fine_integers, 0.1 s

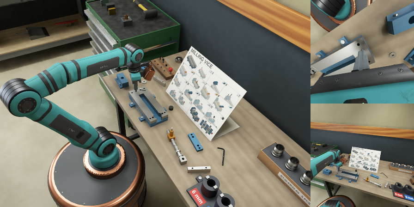R 321 59 896, 2 0 -100, 27 96 0, 0. Camera -142 -941 1842, 36 62 -70, 87 -50 1
32092,5861,89581,4280,30970,26,0

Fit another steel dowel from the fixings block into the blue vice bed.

32452,5801,90892,4930,29368,-389,0
